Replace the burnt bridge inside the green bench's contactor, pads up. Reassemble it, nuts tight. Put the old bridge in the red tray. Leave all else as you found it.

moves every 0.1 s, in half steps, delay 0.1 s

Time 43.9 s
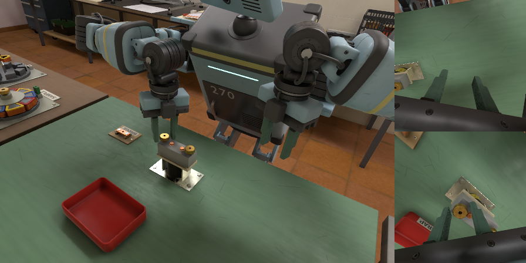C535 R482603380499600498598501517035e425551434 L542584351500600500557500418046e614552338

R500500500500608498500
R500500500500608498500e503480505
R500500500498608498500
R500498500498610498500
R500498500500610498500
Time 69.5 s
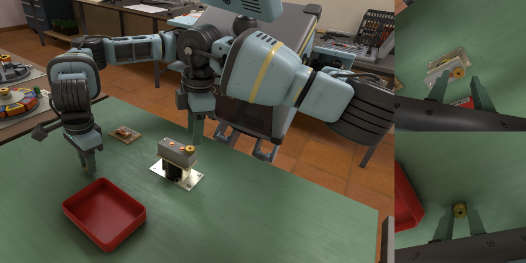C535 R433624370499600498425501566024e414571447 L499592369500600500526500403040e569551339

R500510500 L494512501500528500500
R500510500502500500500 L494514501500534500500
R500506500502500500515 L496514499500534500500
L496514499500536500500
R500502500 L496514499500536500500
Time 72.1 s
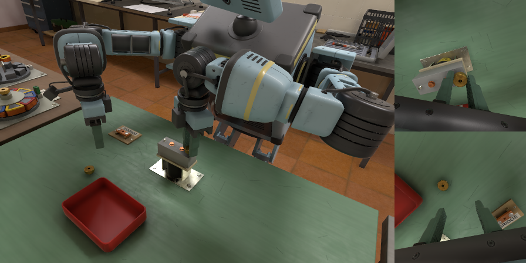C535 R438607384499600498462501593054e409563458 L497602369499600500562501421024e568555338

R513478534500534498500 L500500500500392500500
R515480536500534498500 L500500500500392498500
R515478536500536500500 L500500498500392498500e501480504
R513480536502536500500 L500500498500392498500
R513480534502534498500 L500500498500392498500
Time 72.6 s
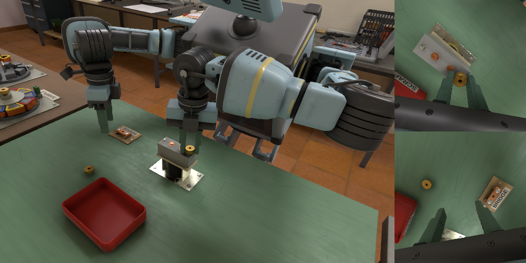C535 R442601394499600498495502600054e408560464 L497602369499600500599501512024e569551339

R516480532500534498500 L500500498502392498500e501482504
R513478534500536498500 L500500500502392498500
R513478536500536498500 L502500498500392498500
R513480536500534500500 L502500500502392498500e503482505
R515480534500534500500 L502500500502392498500
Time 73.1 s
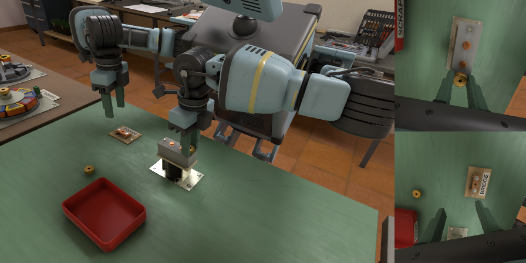C535 R445596403499600498528502596054e407558471 L497602369499600500542500591024e570547340

R515478534500534498500 L502500500502392498500
R513478534500534498500 L502500500502392498500e501476508
R512482528502524498500 L502500500502392498500
R509488521502514498500e500488516 L502500500502392498500
R506492513500506500500 L502500500502392498500
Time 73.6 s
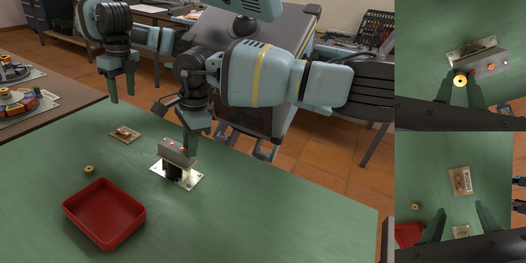C535 R448590412499600498553502585054e406555476 L497602369499600500444500583024e570541342

R503494508 L502500500502392500500e503476508
L500500500502394500500
L500500502502394500500
L500500502502392500500e502474512
R500500500 L500500502502392500500
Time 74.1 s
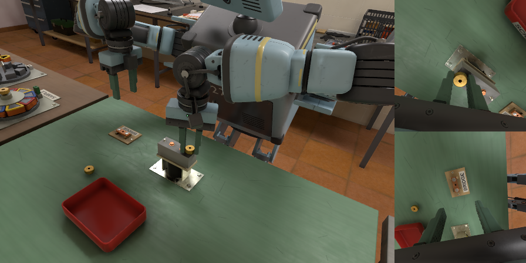C535 R449589413499600498555502584054e406554477 L497602368499600500400499496024e570535345

L500500502502392500500
L500500500502402500500e498472516
L500500500500438500500
L500500500500478498500
hold
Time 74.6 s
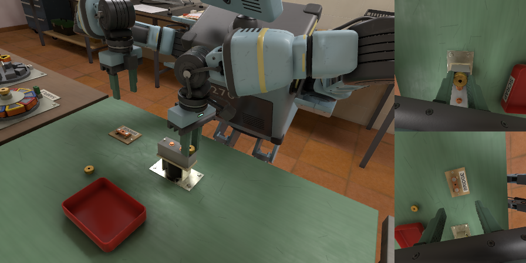C535 R449589414499600498555502584054e406554477 L497602369499600500432499426024e570529348

L500500500500500500500
hold
L500500500500508500511
L500500502500546500500
L500500500500586500500
L500500500500606500500e500528486
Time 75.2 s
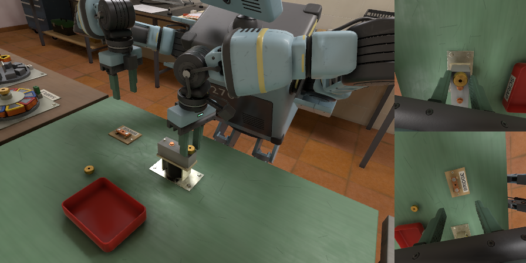C535 R449589414499600498555502584054e406554477 L497602369499600500417500444035e570532346

L498500500500608500500
L500500500500608500500e500524488
L500500500500610502500
L500500500500608502500
L500502500498608500500e499520492
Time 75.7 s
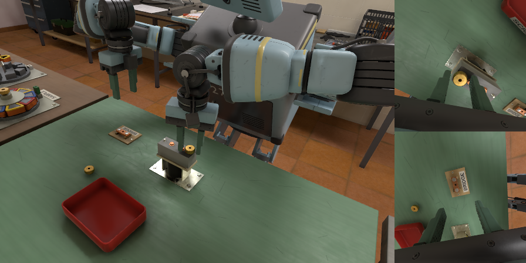C535 R449589414499600498555502584054e406554477 L497602369499600501409499542035e570540342

L500500500498610500500
L500500502500610500500
L500500500500608500500e499518494
L500502498500608502500
L500500500500610502500
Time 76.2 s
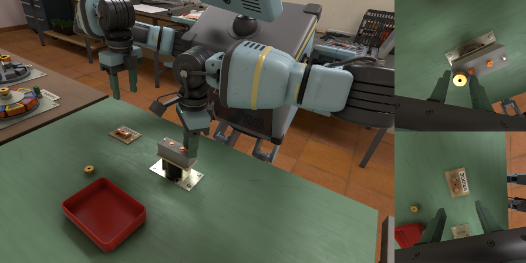C535 R449589414499600498555502584054e406554477 L497602369499600501490499599035e570545340

L500500500498610500500e497518495
L500500500498608500500
L500500500500608500500e496514497
L500500500500608502500
L500500500500608502500
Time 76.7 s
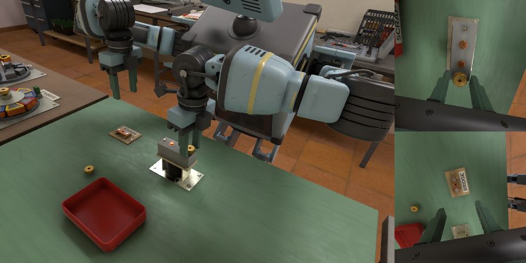C535 R449589414499600498555502584054e406554477 L497602369500600501580500559035e569551339

L502502500498610500500e501514496
L500500500498608500500
L500500500500610500500e498512498
L500500500500608502500
L500500500500608502500
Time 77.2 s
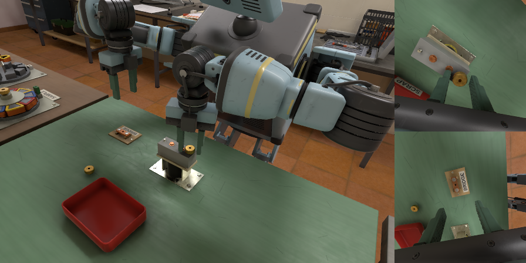C535 R449589414499600498555502584054e406554477 L497602369499600500592501461035e568555338

L500500500500608500500e496510499
L500500500500610500500
L500500500500610502500
L500502500500610502500e496512499
L500502500498594500484
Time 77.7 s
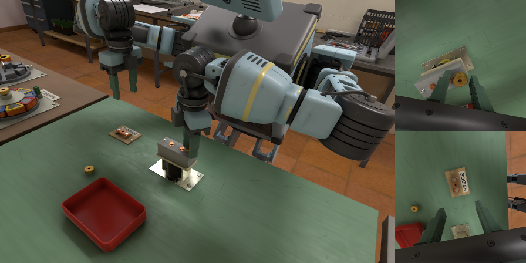C535 R449589414499600498555502584054e406554477 L497602369499600501514501401035e568559338

L500500500498518500500
L500500500500434500500
L500498500502398500500e504484501
L500498500502390500500
L500498500500390500492
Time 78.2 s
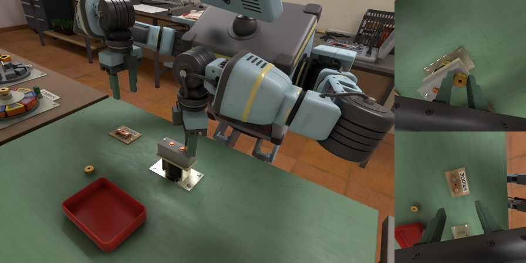C535 R449589414499600498555502584054e406554477 L497602369499600500539501408025e568557338

L500498500500390500500e502486502
L500498500500390498500
L500498500502392498500e504482503
L500498500502392500500
L500498500500392500500
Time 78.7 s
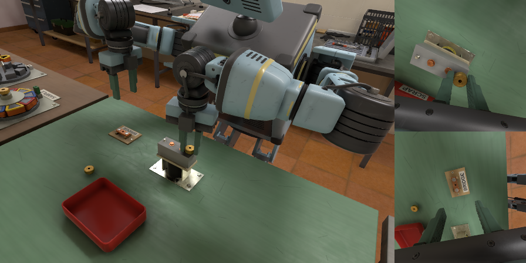C535 R449589414499600498555502584054e406554477 L497602369499600501599501486024e569553338

L500498500500390498500e501480504
L500498500500392498500
L500498500500390498500
L500498500502390498500e503480505
L502498500502392498500
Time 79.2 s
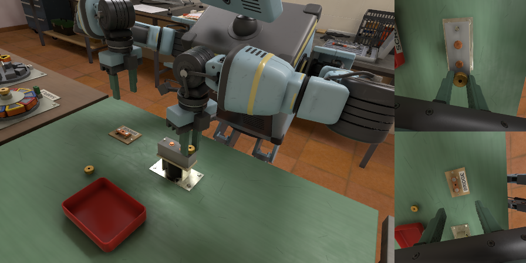C535 R449589414499600498555502584054e406554477 L497602369499600500562501579024e569548340

L502498500502392498500
L502498500502392498500e503482505
L502498500502392498500
L502498500502392498500e501476508
L502498500502390498500
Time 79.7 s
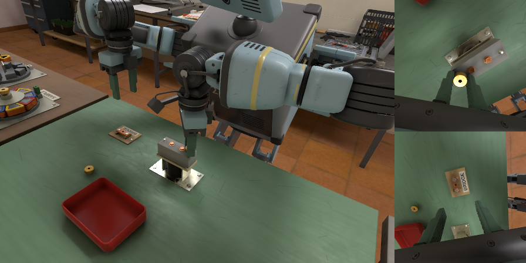C535 R449589414499600498555502584054e406554477 L497602369499600500465500594024e570543341

L500498500500390500500
L500498500500390500500e503476508
L500498500502392500500
L500498500502392500500e502472512
L500498502502392500500
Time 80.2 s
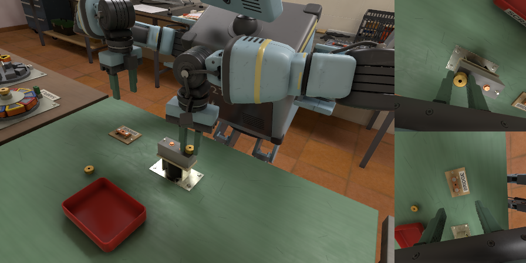C535 R449589414499600498555502584054e406554477 L497602369499600500401499517024e570536344

L500498502500392498500
L500498502500390498500e496472516
L500498500502398500500
L500498500502438500500
L500498500500478500500
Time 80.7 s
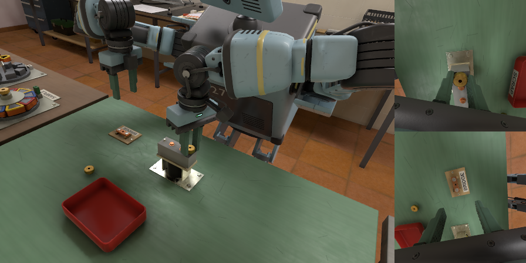C535 R449589414499600498555502584054e406554477 L497602369499600500430499429024e570530347

hold
hold
hold
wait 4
L500496502500546500511e498506498
L500496502500592500500
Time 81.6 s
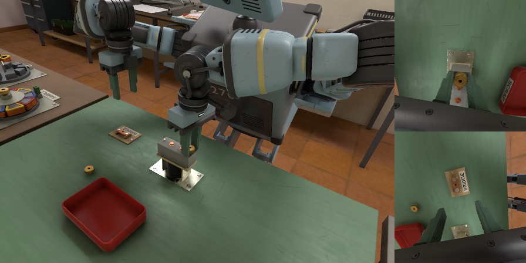C535 R449589414499600498555502584054e406554477 L497602369499600500423499436029e570531346

L500498500498606500500
L500502498498608500500e498526488
L500502500500608500500
L500500500500608500500e499522490
L500500498500608500500
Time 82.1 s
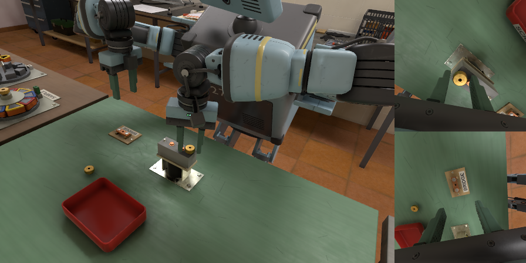C535 R449589414499600498555502584054e406554477 L497602369499600500405499532035e570538343

L500500500500608502500
L500502500500606502500e499522492
L500500500498608500500
L500500500498608500500e497516495
L500502500500608500500
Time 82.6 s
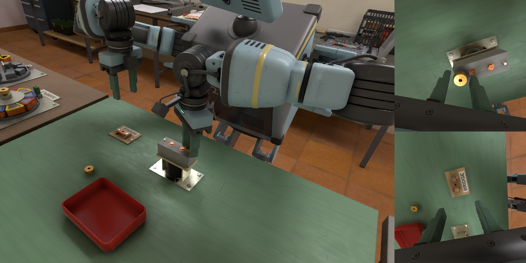C535 R449589414499600498555502584054e406554477 L497602369499600500478499598035e570544341

L500500500500606500500
L500500500500606502500e499514496
L500500500500608502500
L500500500498608500500
L500500500498608500500e494518497
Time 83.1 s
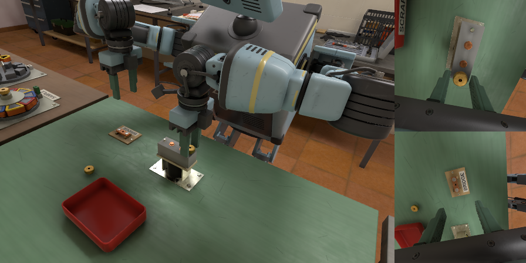C535 R449589414499600498555502584054e406554477 L497602369499600500572500570035e569550339

L500500500500608502500
L500500500500608502500e501516496
L500500500500608500500
L500500500498606500500e496508499
L500500500500606502500
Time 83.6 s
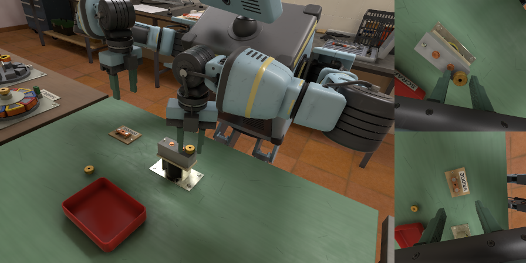C535 R449589414499600498555502584054e406554477 L497602369499600500597501475035e568554338

L500500500500608502500
L500502500500608500500e498514498
L500500500498608500500
L500500502498608502500
L500500502500608502500e500512498
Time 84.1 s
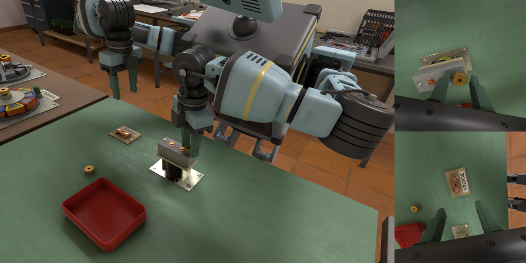C535 R449589414499600498555502584054e406554477 L497602369499600500530500404035e568558338

L500500500500594500484
L500500498500516500500
L500502500500434500500e502492500
L500500500500398500500
L500500500502392498500e502486500
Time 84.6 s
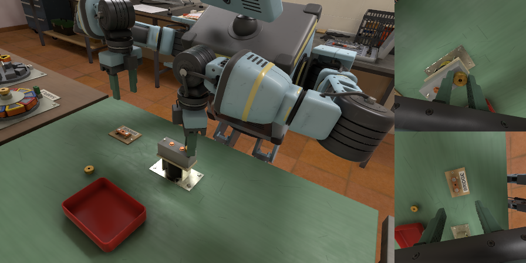C535 R449589414499600498555502584054e406554477 L497602369499600500535500406025e568558338

L500500500502390498492
L500500500500390500500
L500500500500392500500e504482503
L500500500500392498500
L500500500502390498500
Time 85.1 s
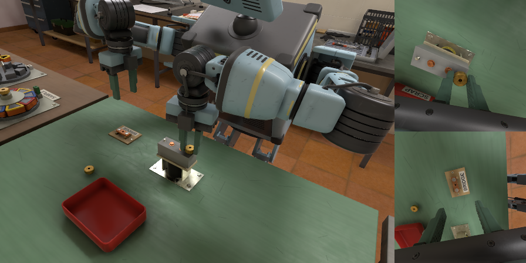C535 R449589414499600498555502584054e406554477 L497602369499600500598501482025e568554338

L500500500502390500500e504484503
L500500500500392500500
L500500500500392498500
L500500500500390498500e501482504
L500500500502390498500
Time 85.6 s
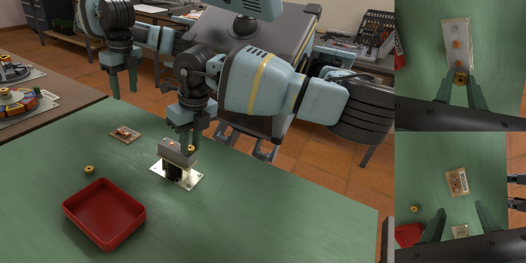C535 R449589414499600498555502584054e406554477 L497602369499600500566501575025e569549339

L500500500502390498500e501478506
L500500500502392498500
L500500500502390498500
L500500500502390498500e503478506
L500500500502392500500
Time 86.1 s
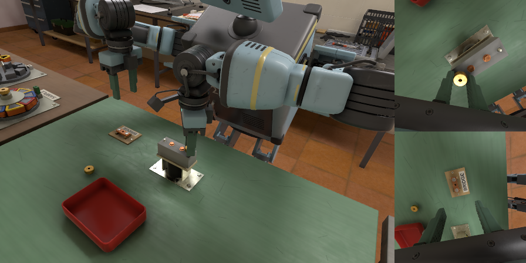C535 R449589414499600498555502584054e406554477 L497602369499600500468500595025e570544341

L500500500502392500500
L500500500502390500500e501478508
L500500500502390500500
L500500500502392500500e501476510
L500500500502392500500
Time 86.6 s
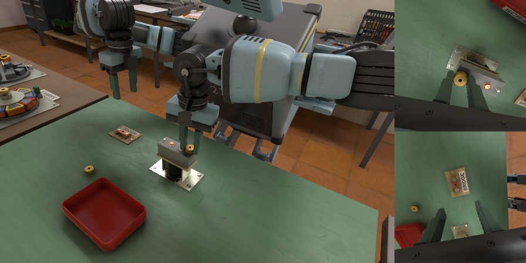C535 R449589414499600498555502584054e406554477 L497602369499600500402499521025e570537343

L500500500502390500500
L500500500502390500500e500472514
L500500500502392500500
L500500500500400498500
L500500500500436498500
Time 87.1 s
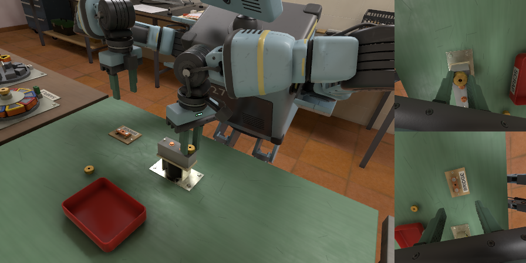C535 R449589414499600498555502584054e406554477 L497602369499600500430500429025e570531347

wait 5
L500502500
hold
hold
L500502500500546500511e501508496
L500502500500590500500
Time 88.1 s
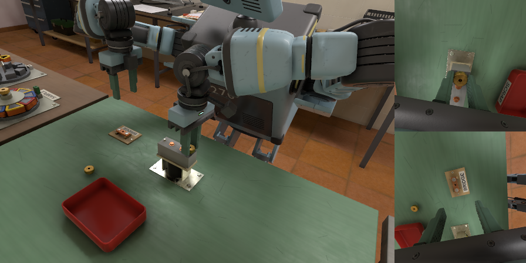C535 R449589414499600498555502584054e406554477 L497602369499600500434499425026e570531347

L500500500500606500500
L500500500500608500500e500524488
L500500500500610500500
L500500500500608502500
L500500498500608502500e501522490
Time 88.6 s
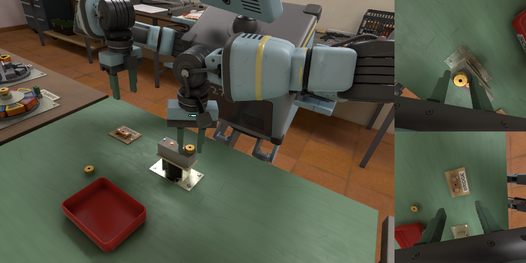C535 R449589414499600498555502584054e406554477 L497602369499600501401499516036e570539343

L500500500498608500500
L500500500498608500500
L500502500500608500500e501518492
L500500500500608500500
L500500500500608502500
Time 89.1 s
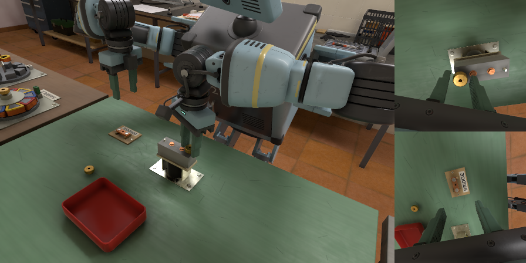C535 R449589414499600498555502584054e406554477 L497602369499600501463499593036e570544341

L500502500500610502500e497524494
L500500500498608500500
L500500500498608500500e496512497
L500500500500608500500
L500500500500608502500
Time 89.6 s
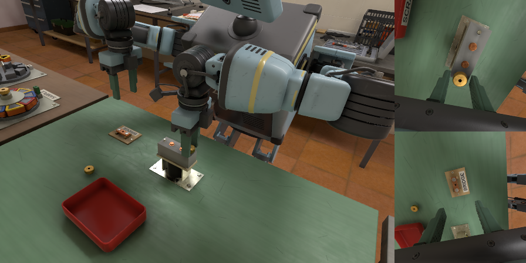C535 R449589414499600498555502584054e406554477 L497602369499600500561500580036e569549339

L500500500500608502500e496516497
L500500500498608500500
L500500500498608500500
L500500500500610500500e496516497
L500500500500610502500
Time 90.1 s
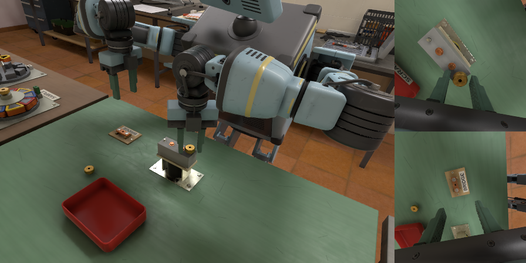C535 R449589414499600498555502584054e406554477 L497602369500600500599500489036e568554338

L500500500500608502500e500510498
L500500500500608500500
L500500500500608500500
L500502500500608502500e496512499
L500500500500610502500
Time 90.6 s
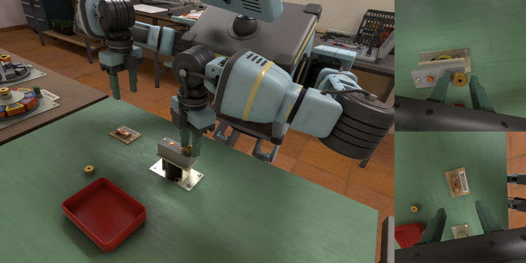C535 R449589414499600498555502584054e406554477 L497602369500600501542501409036e568558338

L500500500498594502483
L500500502500516500500e500498500
L500500500500434498500
L500500500500398498500
L500500500500390500500e504484503
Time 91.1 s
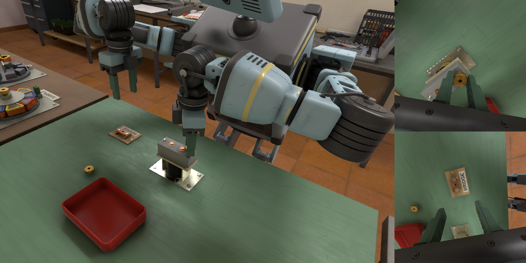C535 R449589414499600498555502584054e406554477 L497602369500600500528500404024e568558338

L500500500500390500493
L500500500502390500500
L500500500502390500500e506486501
L500500500502392498500
L500500500502392498500
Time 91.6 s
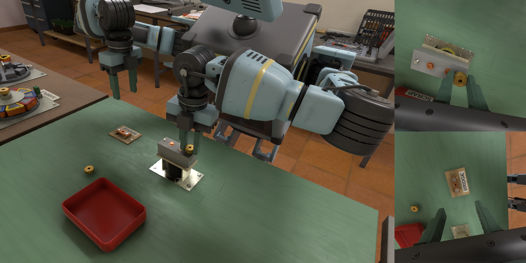C535 R449589414499600498555502584054e406554477 L497602369499600500597501475024e568554338

L500500500500390500500e504484503
L500500500500390500500
L500500500500392498500e503478505
L500500500500392498500
L500500500502390498500
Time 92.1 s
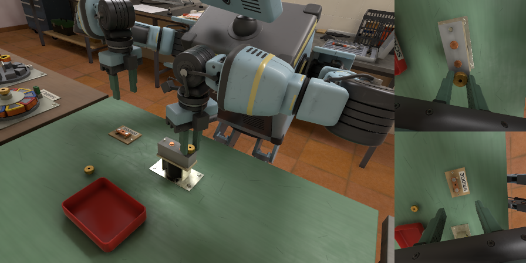C535 R449589414499600498555502584054e406554477 L497602369499600500571501570024e569549339

L502500500502390498500e501484504
L502500500502390498500
L502500500502390498500e503476506
L500500500502392498500
L500500500502392498500
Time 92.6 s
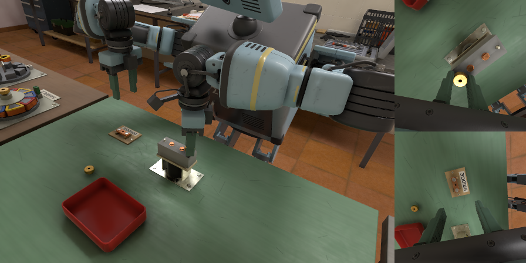C535 R449589414499600498555502584054e406554477 L497602369499600500476500597024e570544341

L500500500502390498500
L500500500500390500500e503476508
L500500500500392500500
L500500500502392500500e503474510
L500500500502390500500
